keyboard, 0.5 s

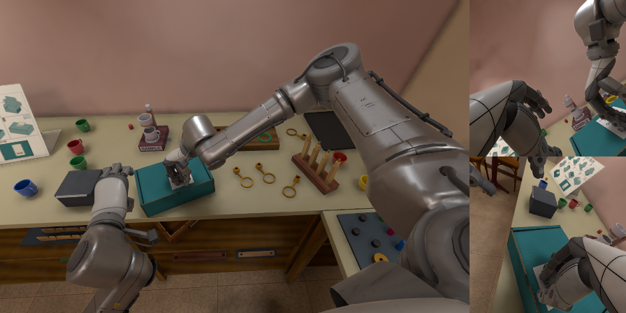R -177 575 437, 9 99 -14, -90 14 41, 12, tips 16 35 134, 25 64 135, 6 63 134, -11 66 131. L -284 471 337, -21 74 63, 19 67 -72, 59, tips 12 -13 134, 25 -88 135, 6 -89 136, -11 -89 132. Base. Head -22 46. Camera 671, 0 72 69, 100 0 0

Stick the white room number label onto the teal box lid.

R> r28 s2 z3
